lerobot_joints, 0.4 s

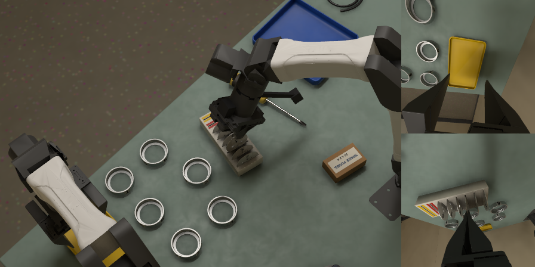R joints 28 14 101 49 66 -48, 367 -89 69, 3 48 -88, -98 17 6, 0. L joints 1 24 77 79 90 1, 397 293 114, 0 -1 -100, 0 100 -1, 75. Camera -159 345 1343, 40 -26 -88, -65 -75 -8
{"right_j1.pos": 28.3, "right_j2.pos": 14.1, "right_j3.pos": 101.1, "right_j4.pos": 48.8, "right_j5.pos": 65.8, "right_j6.pos": -47.7, "right_grip.pos": 0, "left_j1.pos": 0.9, "left_j2.pos": 24.2, "left_j3.pos": 76.6, "left_j4.pos": 79.0, "left_j5.pos": 89.6, "left_j6.pos": 0.6, "left_grip.pos": 100}

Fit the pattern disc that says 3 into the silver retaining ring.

{"right_j1.pos": 33.5, "right_j2.pos": 10.3, "right_j3.pos": 97.7, "right_j4.pos": 50.2, "right_j5.pos": 75.7, "right_j6.pos": -44.2, "right_grip.pos": 0, "left_j1.pos": 0.9, "left_j2.pos": 24.2, "left_j3.pos": 76.6, "left_j4.pos": 79.0, "left_j5.pos": 89.6, "left_j6.pos": 0.6, "left_grip.pos": 100}
